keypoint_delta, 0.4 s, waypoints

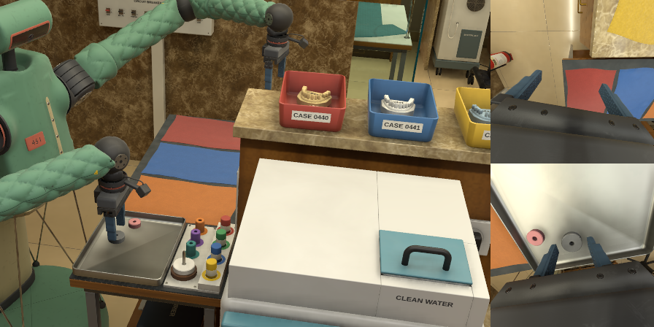R -282 959 1356, 1 100 0, -16 0 -99, 56. L 130 815 2022, 0 100 0, -39 0 -92, 110. Base. Camera 998, 2 49 87, 100 -4 0

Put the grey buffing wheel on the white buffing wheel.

R497521502500500500500500500 L500500500500500500500500500 B500500500
